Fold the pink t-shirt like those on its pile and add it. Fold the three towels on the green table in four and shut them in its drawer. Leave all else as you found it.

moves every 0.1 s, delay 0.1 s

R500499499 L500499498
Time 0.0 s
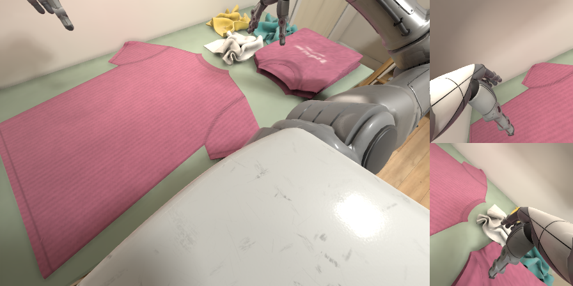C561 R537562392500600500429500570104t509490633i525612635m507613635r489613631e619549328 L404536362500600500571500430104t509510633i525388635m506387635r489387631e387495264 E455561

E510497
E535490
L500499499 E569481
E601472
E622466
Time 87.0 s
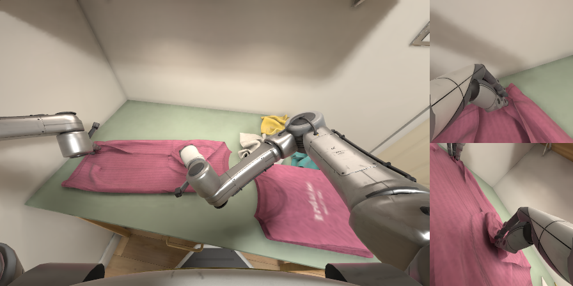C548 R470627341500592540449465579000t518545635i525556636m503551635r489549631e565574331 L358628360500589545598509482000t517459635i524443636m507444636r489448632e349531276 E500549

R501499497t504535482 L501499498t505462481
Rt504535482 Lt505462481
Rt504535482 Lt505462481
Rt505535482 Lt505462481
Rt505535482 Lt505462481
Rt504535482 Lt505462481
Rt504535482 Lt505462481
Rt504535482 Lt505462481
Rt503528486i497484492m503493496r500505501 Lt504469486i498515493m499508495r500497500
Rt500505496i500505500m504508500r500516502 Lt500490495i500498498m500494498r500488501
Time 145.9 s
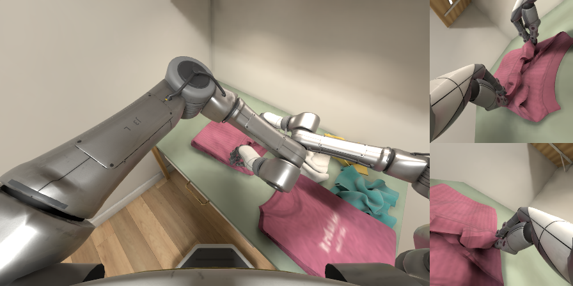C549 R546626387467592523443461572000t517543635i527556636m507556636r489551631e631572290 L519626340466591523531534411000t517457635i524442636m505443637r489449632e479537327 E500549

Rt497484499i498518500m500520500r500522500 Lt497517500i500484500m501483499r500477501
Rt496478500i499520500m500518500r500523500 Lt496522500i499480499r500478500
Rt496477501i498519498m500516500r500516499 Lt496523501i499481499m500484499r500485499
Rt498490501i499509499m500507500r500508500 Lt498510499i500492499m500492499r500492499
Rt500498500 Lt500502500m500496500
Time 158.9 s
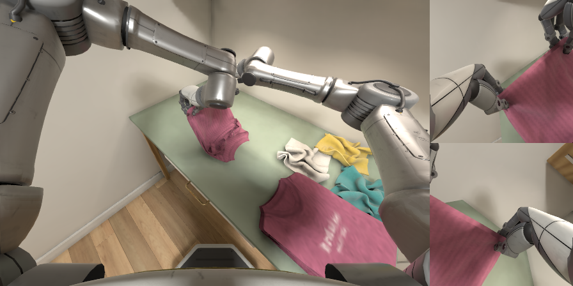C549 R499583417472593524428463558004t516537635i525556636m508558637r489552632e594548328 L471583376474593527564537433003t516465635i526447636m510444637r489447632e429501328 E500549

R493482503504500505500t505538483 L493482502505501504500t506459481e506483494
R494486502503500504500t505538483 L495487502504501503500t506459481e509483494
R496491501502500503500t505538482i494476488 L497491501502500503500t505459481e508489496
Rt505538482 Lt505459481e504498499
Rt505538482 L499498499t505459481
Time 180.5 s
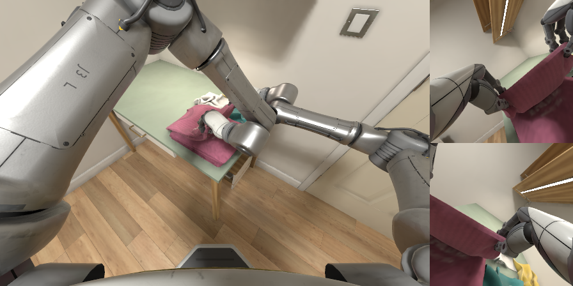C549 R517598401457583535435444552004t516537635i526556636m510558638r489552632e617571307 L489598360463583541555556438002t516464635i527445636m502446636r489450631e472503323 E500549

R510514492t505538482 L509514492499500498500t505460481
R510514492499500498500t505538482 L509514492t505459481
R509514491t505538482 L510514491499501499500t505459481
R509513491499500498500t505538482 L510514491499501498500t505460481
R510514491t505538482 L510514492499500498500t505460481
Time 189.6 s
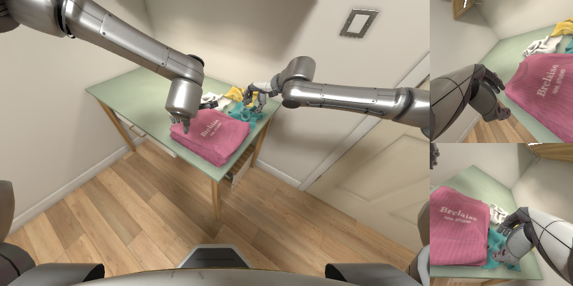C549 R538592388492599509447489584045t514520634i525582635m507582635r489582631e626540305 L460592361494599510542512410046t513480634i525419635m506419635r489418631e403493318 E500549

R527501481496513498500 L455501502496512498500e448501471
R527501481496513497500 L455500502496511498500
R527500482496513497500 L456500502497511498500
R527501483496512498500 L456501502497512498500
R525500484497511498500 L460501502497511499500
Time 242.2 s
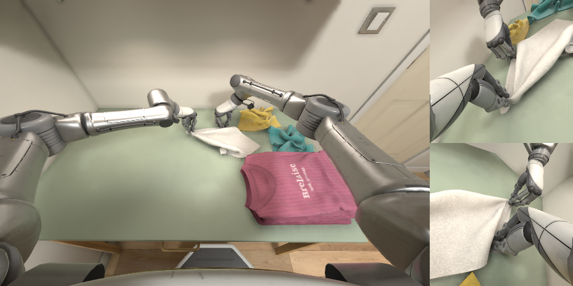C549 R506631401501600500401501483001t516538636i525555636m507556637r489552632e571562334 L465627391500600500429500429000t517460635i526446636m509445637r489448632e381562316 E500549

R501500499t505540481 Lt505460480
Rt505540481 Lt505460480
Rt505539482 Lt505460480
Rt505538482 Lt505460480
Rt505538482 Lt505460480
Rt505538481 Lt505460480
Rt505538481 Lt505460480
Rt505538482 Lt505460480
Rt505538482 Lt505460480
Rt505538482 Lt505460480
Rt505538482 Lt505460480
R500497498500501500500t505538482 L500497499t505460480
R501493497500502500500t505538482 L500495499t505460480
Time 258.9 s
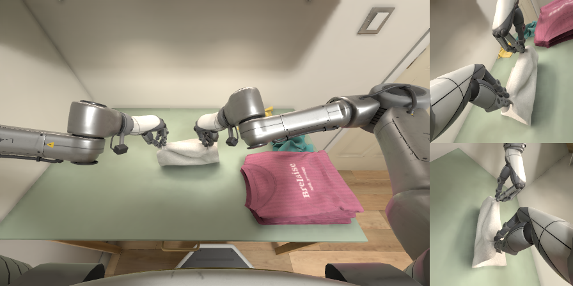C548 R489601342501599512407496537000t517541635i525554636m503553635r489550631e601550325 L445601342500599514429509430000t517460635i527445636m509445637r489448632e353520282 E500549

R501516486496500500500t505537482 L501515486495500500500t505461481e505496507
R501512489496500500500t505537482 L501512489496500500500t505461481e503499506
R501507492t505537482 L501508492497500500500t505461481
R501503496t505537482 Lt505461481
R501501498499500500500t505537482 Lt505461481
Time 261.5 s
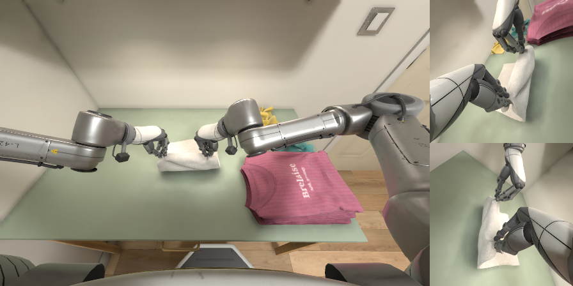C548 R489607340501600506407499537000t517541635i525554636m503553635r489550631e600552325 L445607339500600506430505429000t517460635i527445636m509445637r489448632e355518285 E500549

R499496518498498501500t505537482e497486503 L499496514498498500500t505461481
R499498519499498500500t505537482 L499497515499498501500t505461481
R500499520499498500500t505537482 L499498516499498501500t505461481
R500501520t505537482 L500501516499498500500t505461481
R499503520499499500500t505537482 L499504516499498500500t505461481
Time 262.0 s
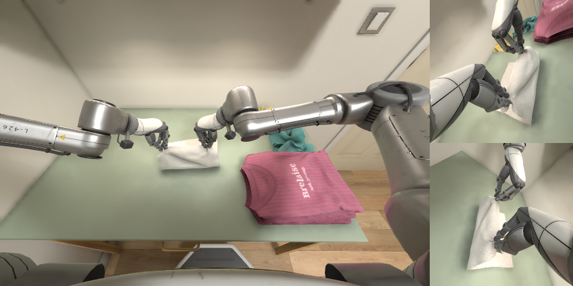C548 R488605350501600503406500533000t517541635i525554636m503553635r489550631e598547327 L444605347500600503432502427000t517460635i527446636m509445637r489448632e358515289 E500549

R499506519499498500500t505537482 L499506516499498500500t505461481
R499508519499498500500t505537482 L499507516t505461481
R500509519499498500500t505537482 L500509516499498500500t505461481e508502514
R500510518t505537482 L500510515t505461481e510503515
R500510517500499501500t505536482 L500510515500498500500t505461481
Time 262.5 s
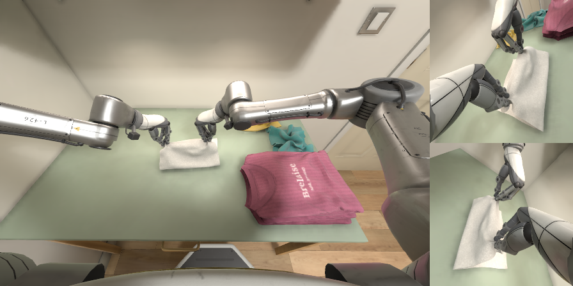C549 R487610360501600500405501530000t517541635i525554636m503553635r489550631e594547329 L444610356500600500435500424000t517460635i527446636m509445637r489448632e362516296 E500549

R500511516500498501500t505536482 L499510514500498500500t505461481
R500511516500498500500t505537482 L499511513t505461481
R499512515t505537482 L500512513500499500500t505461481
R499513514500499500500t505536482 L500513514t505461481
R500514514500498500500t505536482 L500514513501498501500t505461481
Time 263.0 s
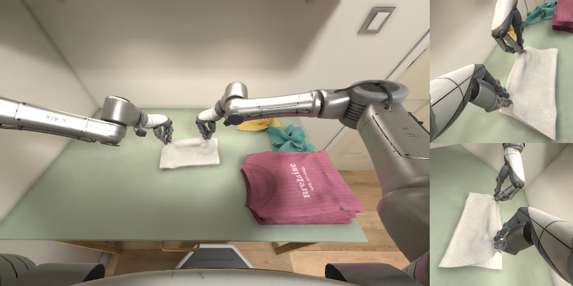C549 R486615368501600500404501528000t517541635i525554636m503553635r489550631e591549330 L443615363500600500436500423000t517460635i527446636m509445637r489448632e365520300 E500549

R500514513t505536482 L500514512t505461481
R501514511501499500500t505537482 L500514510t505461481
R501512509501499500500t505537482 L500512508500499500500t505461481
R500509506t505536482 L500509505t505461481
R500506504500499500500t505536482 L500506504t505461481
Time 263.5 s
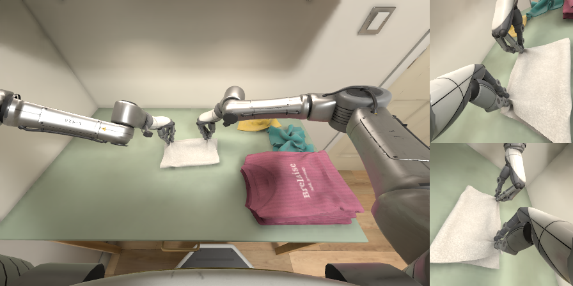C549 R486624375501600500403501525000t517541635i525554636m503553635r489550631e586553331 L443624369500600499438499422000t517460635i527446636m509445637r489448632e367527305 E500549

Rt505536482 Lt505461481
Rt505536482 Lt505461481
Rt505536482 Lt505461481
Rt505536482 Lt505461481
Rt505536482 Lt505461481
Rt505536482 Lt505461481
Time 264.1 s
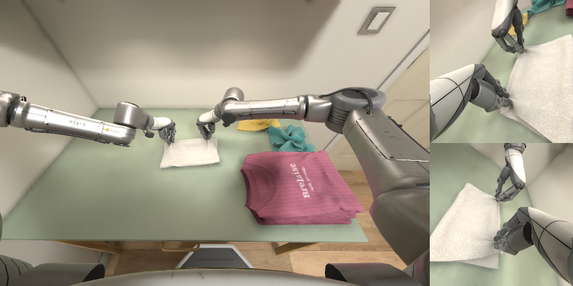C549 R486625376501600500403501524000t517541635i525554636m503553635r489550631e586554331 L443625370500600500438500421000t517460635i527446636m509445637r489448632e367527305 E500549

Rt505536482 Lt505461481
Rt505536482 Lt505461481
Rt505536482 Lt505461481
Rt505536482 Lt505461481
Rt505536482 Lt505461481
Rt505536482 Lt505461481
Rt505536482 Lt505461481
Rt505536482 Lt505461481
Rt505536482 Lt505461481
Rt505536482 Lt505461481
Rt505536482 Lt505461481
Rt505536482 Lt505461481
Rt505536482 Lt505461481
Rt505536482 Lt505461481
Rt505536482 Lt505461481
Rt505536482 Lt505461481
Rt505536482 Lt505461481
Rt505536482 Lt505461481
Rt505536482 Lt505461481
Rt505536482 Lt505461481
Rt505536482 Lt505461481
Rt505536482 Lt505461481
Rt505536482 Lt505461481
Rt505536482 Lt505461481
Rt505536482 Lt505461481
Rt505536482 Lt505461481
Rt505536482 Lt505461481
Rt505536482 Lt505461481
Rt505536482 Lt505461481
Rt505536482 Lt505461481
Rt505536482 Lt505461481
Rt505536482 Lt505461481
Rt505536482 Lt505461481
Rt505536482 Lt505461481
Rt505536482 Lt505461481
Rt505536482 Lt505461481
Rt505536482 Lt505461481
Rt505536482 Lt505461481
Rt505536482 Lt505461481
Rt505536482 Lt505461481
Rt505536482 Lt505461481
Rt505536482 Lt505461481
Rt505536482 Lt505461481
Rt505536482 Lt505461481
Rt505536482 Lt505461481
Rt505536482 Lt505461481
Rt505536482 Lt505461481
Rt505536482 Lt505461481
Rt505536482 Lt505461481
Rt505536482 Lt505461481
R501500499t505536482 Lt505461481
R501501500t505536482 L501500500t505461481
R501502501t505536482 L501502501t505461481
R502502501t505536482 L500503501t505461481
R502502501t505536482 L500503501t505461481
R502502501t505536482 L500502501t505461481
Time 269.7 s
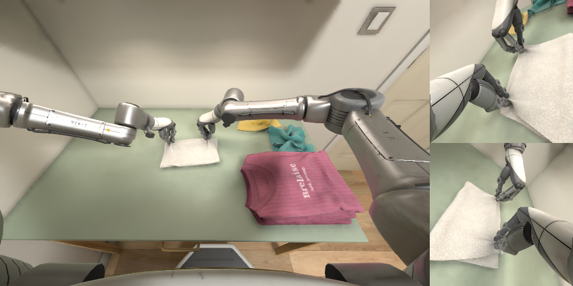C549 R486626377501600500403501524000t517541635i525554636m503553635r489550631e585555331 L443626371500600500438500421000t517460635i527445636m509445637r489448632e368528306 E500549

R501502501t505536482 L500502501t505461481
R501502500t505536482 Lt505461481
Rt505536482 L501500500t505461481
Rt505536482 Lt505461481
Rt505536482 Lt505461481
Rt505536482 Lt505461481
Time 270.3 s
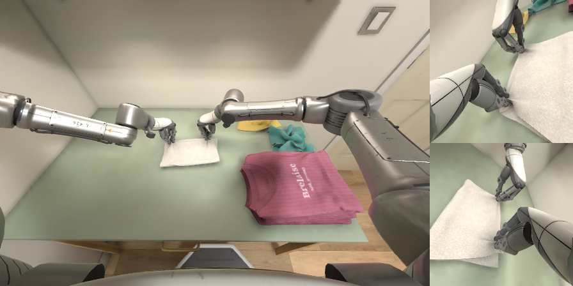C549 R486627378501600500403501524000t517541635i525554636m503553635r489550631e585555331 L443627372500600500438500421000t517460635i527446636m509445637r489448632e368529306 E500549

Rt505536482 Lt505461481
Rt505536482 Lt505461481
Rt505536482 Lt505461481
Rt504535483i494479490m503490495 Lt505462482i493521490m496514493
Rt502522490i497490495m503498497r500505500 Lt503475489i496509496m497504496r500492501
Rt499498497i500512501m503514500r500523503 Lt499500497i499490500m498488499r500478502
Rt497482499i500520500m501522500r500523501 Lt497516499i499478500m499481500r500478500
Rt496479500i500522499m501520500r500518500 Lt497520500i499479500m499477500
Ri499517498m500516500r500508498 Lt497519500i499480498m499485499r500492498
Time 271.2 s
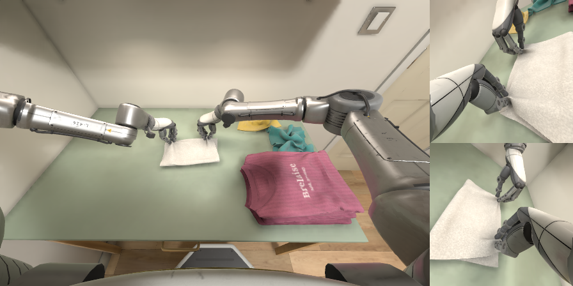C549 R486627378501600500403501524019t516534633i525568636m506569635r489571633e585555331 L443627372500600500438500421019t516466634i525431636m508431636r489428632e368529306 E500549

Rt499493500i499507499m500507500r500506499 Lt499507500i499493499r500494499
Rt500499500 Lt500501500i500499500m500499500
hold
Rm500499500
hold
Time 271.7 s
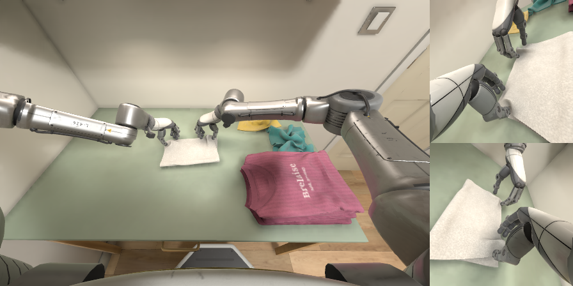C549 R486627378501600500403501524040t514522634i525579635m506579635r489579631e585555331 L443627372500600500438500421040t514478634i525421636m507421636r489421631e368529306 E500549

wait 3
R502495500 L500495500
R503490500e500492501 L499490500
R504485500 L497486500
R506483500 L496483499
R509482500 L495482499
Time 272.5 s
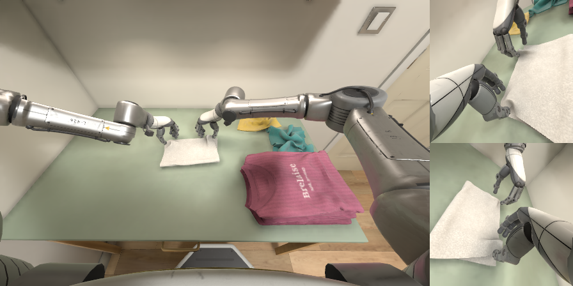C549 R487623378501600500403501524040t514522634i525579635m506578635r489579631e586551331 L442623372500600500438500421040t514478634i525421636m507421636r489421631e368525305 E500549

R512483499 L494482498
R513483497 L492483497500500500500
R515483495 L490484496e499483493
R517484494 L488485496e500482493
R519486493 L488486495e500484493
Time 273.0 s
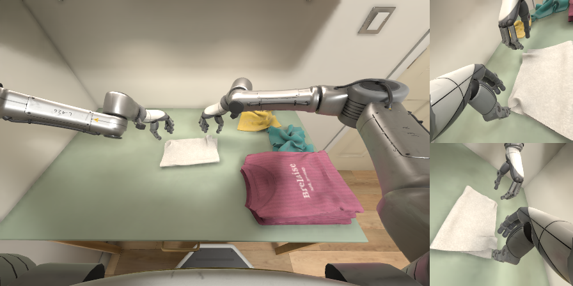C549 R493615377501600500403501524040t514522634i525579635m506578635r489579631e594546329 L437615371500600500438500421040t514478634i525421636m507421636r489421631e366516300 E500549

R519489492 L488489494e498487492
R518492492 L489491494e498490493
R515494494 L491494495e500492496
R511496495 L494496496e501494498
R506498497 L497497498e502497501
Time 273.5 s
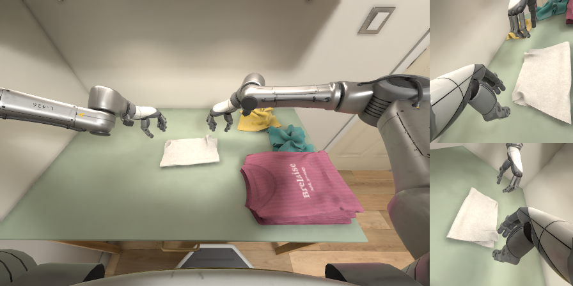C549 R502610374501600500403501524040t514522634i525579635m506578635r489579631e601543325 L431610369500600500438500421040t514478634i525421636m507421636r489421631e364511296 E500549

R502499499500500500500 Le502498502
hold
R500499499
R500499498t500497500i500502500m500503500r500503500
R495499496500499500500t499494500i500506500m500507500r500507500 L500498500
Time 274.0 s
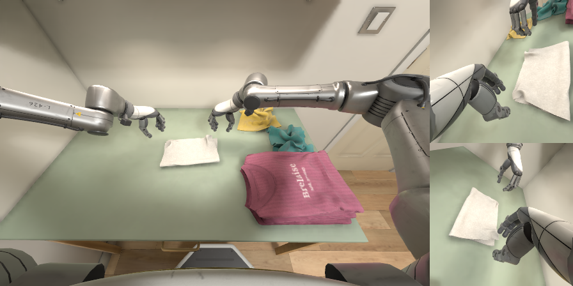C549 R503610374501600500403501524041t514522634i525579635m506579635r489580631e601543325 L430610369500600500438500421040t514478634i525421636m507421636r489421631e364511295 E500549

R489499493500497500500t499491500i500509500m500510500r500510500 L498497501500499500500
R483500490500496500500t499492500i500508500m500508500r500508500 L495496502
R478501488500495500500 L493495503500498500500e499500499
R474502486500494500500r500502500 L491494504e498501498
R473502486500494500500 L490493504500498500500
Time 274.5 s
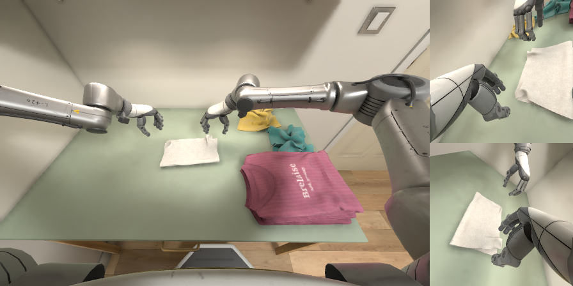C549 R495611370501600500402501518060t512513634i525589635m507589635r489590631e597544327 L428609371500600500440500420040t514478634i525421636m507421636r489421631e364510294 E500549

R474503487500494500500 L490493505
R475504488500493501500e479504508 L490493505501498500500e501497499
R476505488500493501500 L490494504e499500498
R476506489501494500500 L488494504500498501500e499499498
R475509489500493500500 L487493504500497501500e499501499
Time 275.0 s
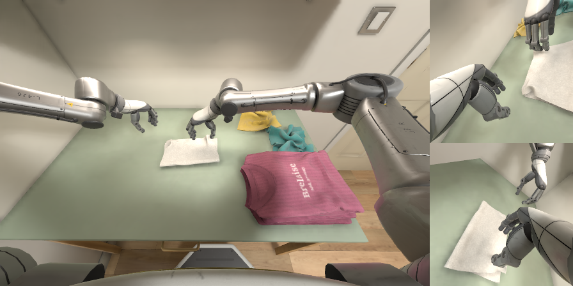C549 R480613363501600500400501505061t512512634i525589635m507589635r488590631e585546332 L421605374500600500442500418040t514478634i525421636m507421636r489421631e363508292 E500549

R475512489500492501500 L485493505500496500500e496502496
R476516490500492501500 L484494505500495500500e495504495
R478519491500493500500 L485494504500495500500e496504496
R485520494501494500500 L491495502500496501500e498502498
R493518497501496500500 L496497500e501501502
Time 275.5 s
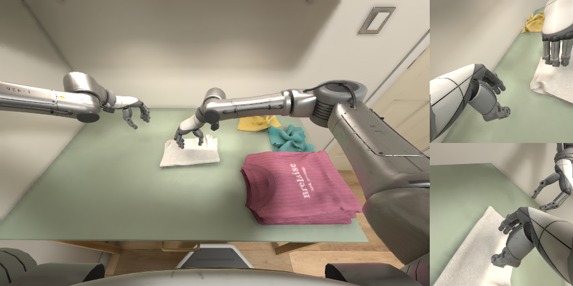C549 R468623359501600500400501492061t512512634i525589635m507589635r488590631e573552335 L414603376500600500449500414040t514478634i525421636m507421636r489421631e360510288 E500549

R499515498500498501500 L500498500500499500500e502500503
R501511499 Le502500503
R502505499
R501501499
hold
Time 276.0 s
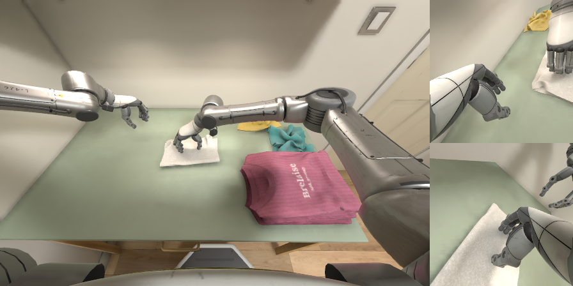C549 R467628359500600500401500490061t512512634i525589635m507589635r488590631e572556335 L413602377500600500450500414040t514478634i525421636m507421636r489421631e360509288 E500549

hold
R501500499
R501501499
R501503499
R501504499
R501505499
R501504499
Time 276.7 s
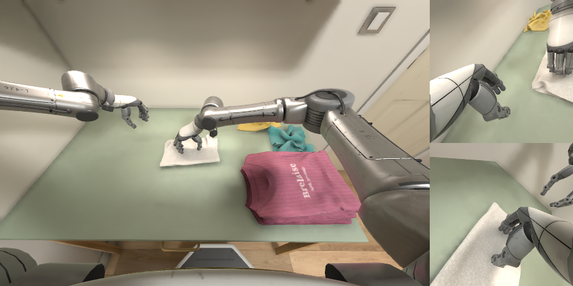C549 R467629359500600499401500490061t512512634i525589635m507589635r488590631e572557335 L413602377500600500450500414040t514478634i525421636m507421636r489421631e360509288 E500549

R501503498
R501502498
hold
Ri501501501m500501501
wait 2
Rt501504500i500496500m500497500r500496500
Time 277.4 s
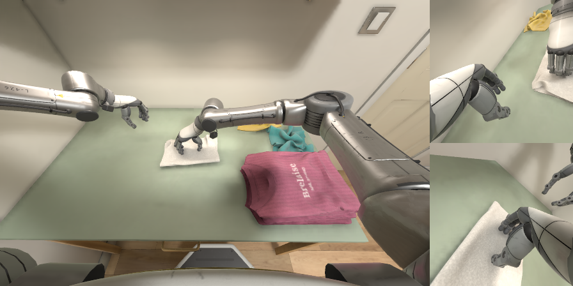C549 R467630359500600500401500490061t512512634i525589636m506590635r488590631e572558335 L413602377500600500450500414040t514478634i525421636m507421636r489421631e360509288 E500549

Rt501508501i500493500m500493500r500493500
Rt502510501i500490500m500490500r500490500
Rt500507500i500496500m500498500r500496500
Rt502521496i499489498m500494499r500496500
Rt503534490i498481496m500489497r500496500
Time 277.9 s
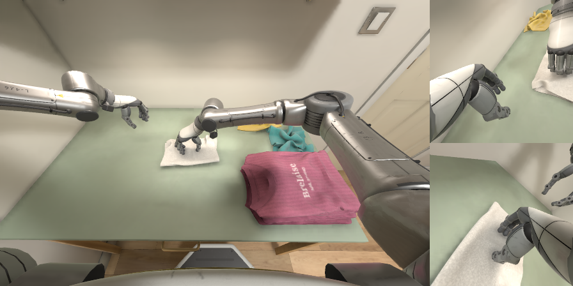C549 R467630359500600500401500490045t514522634i525583636m506584635r489582631e572558335 L413602377500600500450500414040t514478634i525421636m507421636r489421631e360509288 E500549

Rt503534489i498479495m500487497r500495500
Rt501521493i499485497m500489498r500494500
Rt498502500i500495499m500494500r500493500
Rt497495503i501498500m500497501r500493500
Rt497493504i501499501r500494500
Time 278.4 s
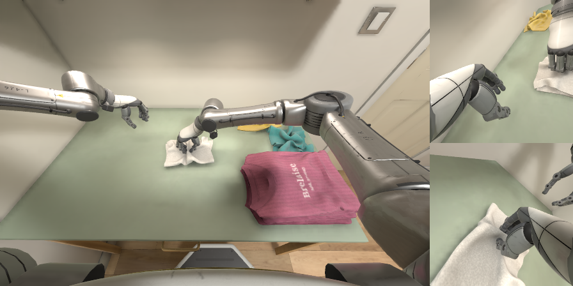C549 R467631359500600500401500490006t519547628i524568633m506571634r489573631e572558334 L413602377500600500450500414040t514478634i525421636m507421636r489421631e360509288 E500549

Rt497491504i501500501m500499501r500495500
Rt498492503i500501501r500496500
Rr500497500
Rt498494502i500502501
hold
Rt499495502i501502501
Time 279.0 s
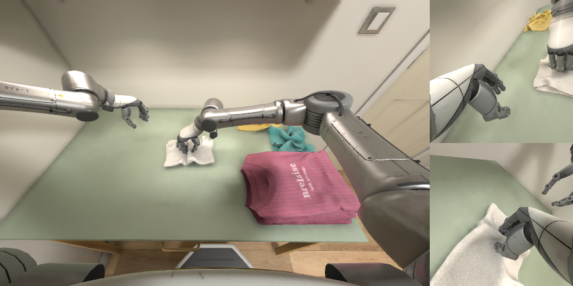C549 R467630359500600500401500490017t516536633i525568635m506570635r489567632e572558335 L413602377500600500450500414040t514478634i525421636m507421636r489421631e360509288 E500549

Rt499496501r500498500
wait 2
Rt499497501
Rt499500500i499500500m500499500
Rt501511497i499495499m500496499
Rt502523492i499488496m500492498
Rt503530487i498483494m500490497
Rt502524489m500491497r500498499
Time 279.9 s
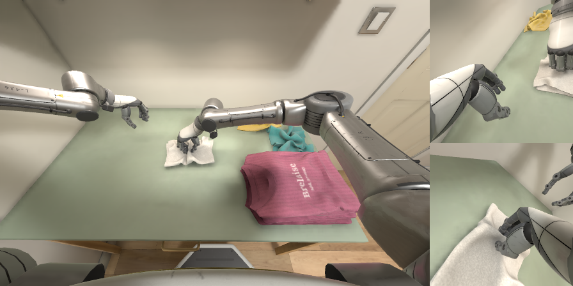C549 R467630359500600500401500490004t518545631i524564634m507567634r489565632e572558335 L413602377500600500450500414040t514478634i525421636m507421636r489421631e360509288 E500549

Rt502522490i498485495m500491497
Rt502522489r500498500
Rt502523489i499484494m499491497r500497500
Rt502524489i498483494m499490497r500497500
Rt502524489
Rt502524488m500490496r500497500
Rt503526488i498482493m500489496r500497500
Rt503526488
Rt503526488
Rt503526486i499481492m499489495r500498499
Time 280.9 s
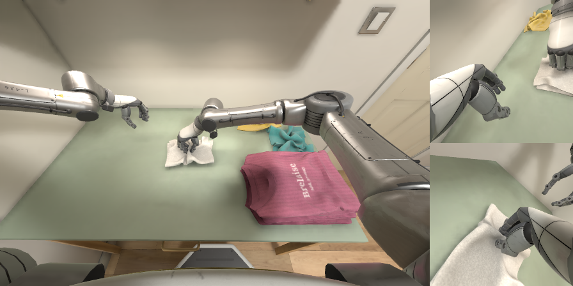C549 R467630359500600500401500490002t518546632i523564635m507565635r489560632e572558335 L413602377500600500450500414040t514478634i525421636m507421636r489421631e360509288 E500549

Rt503527486m499488495
R501499499t503527486
R501495499t503526486r500498500
R501491499t503527486i496481492
R501487499t503527486
R501484499t503527486
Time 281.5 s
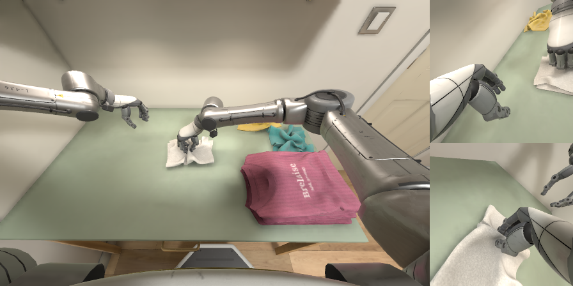C549 R467628359500600500401500490001t518546632i526563635m507564635r489558632e572556335 L413602377500600500450500414040t514478634i525421636m507421636r489421631e360509288 E500549

R501483499t503527486
R501482499t503527486r500499500
R501483499t503527486
R501483499t503527486
R500484499t503527486
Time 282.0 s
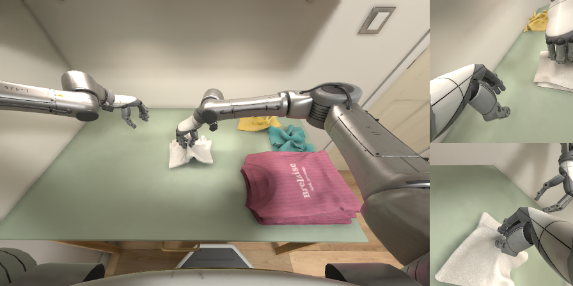C549 R467620359500600500401500490001t518546632i526563635m507564635r489558632e573551335 L413602377500600500450500414040t514478634i525421636m507421636r489421631e360509288 E500549

R500484499t503527486e499489501
R501486499t503527486
R501489499t503527486i496481492
R501493499t503527486
R501496499t503527486
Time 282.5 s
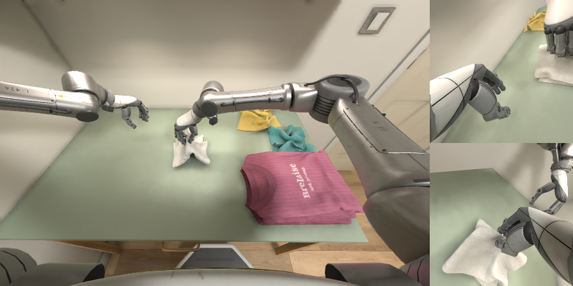C549 R467614359500600500401500490001t518546632i526563635m507564635r489558632e573547335 L413603377500600500450500414040t514478634i525421636m507421636r489421631e360510288 E500549

R501498499t503527486
Rt503527486m499488495
Rt503528486
Rt503528486
Rt503528486
Rt503528486i496480492
R501497498t503528486
R501493498t503528486r500499500
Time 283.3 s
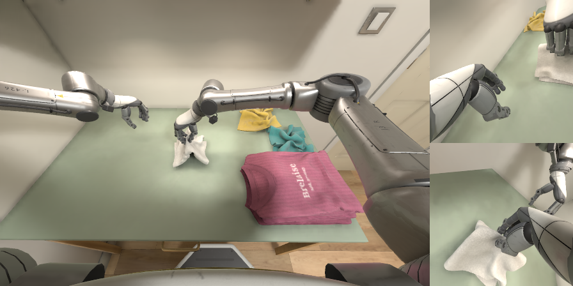C549 R467613359500600500401500490001t518545632i527562635m506563636r489557632e573547335 L413603377500600500450500414040t514478634i525421636m507421636r489421631e360510288 E500549

R501489497t503529486m500488495
R500485495500501500500t503529486
R500482492t503529486
R501481490500502500500t503529485m500487494r500499500
R501482489500502499500t503529485i495480491
